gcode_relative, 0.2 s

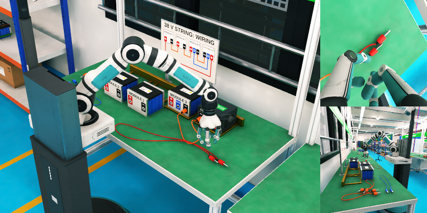R 447 -478 91, -11 -22 -97, -98 20 7, 35, tips 0 -24 145, -20 7 93, 15 21 146, -16 22 147, -26 -8 108. Base. Camera -927 -1485 1394, 60 59 -54, 70 -71 1

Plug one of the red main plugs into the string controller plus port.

G91 G1 X-2.0 Y-4.9 Z-24.4 A-0.3 B-0.3 C2.5 S35.7
